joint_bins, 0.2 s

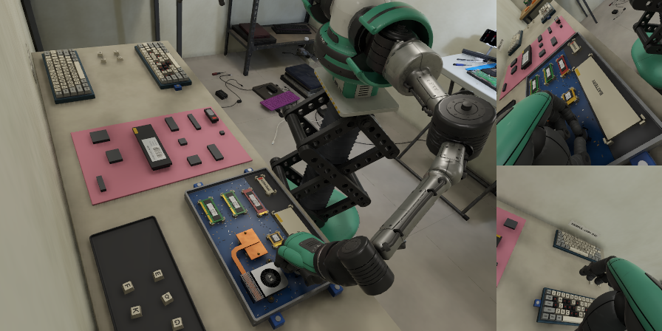R joints 108 41 -69 113 -109 99 -113, 490 -86 290, 0 0 -100, 100 0 0, 96, tips 15 -12 123, 21 106 124, 4 106 125, -13 107 122, -28 104 102. L joints 97 93 -106 60 136 -86 -111, 332 617 24, 1 0 -100, -35 94 0, 0, tips 18 -36 106, 19 -56 107, 6 -43 73, -10 -41 65, -21 -39 59. Torso joints 216. Base. Camera 568 937 620, -21 -71 -67, -98 16 14

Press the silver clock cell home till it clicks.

128 128 128 128 128 128 128 255 128 128 128 128 128 128 128 128 128 128 128 128 128 128 128 126 128 127 128 130 130 126 0 128 127 128 128 127 128 128 128 128 128 128 128 128 128 128 128 128 128 128
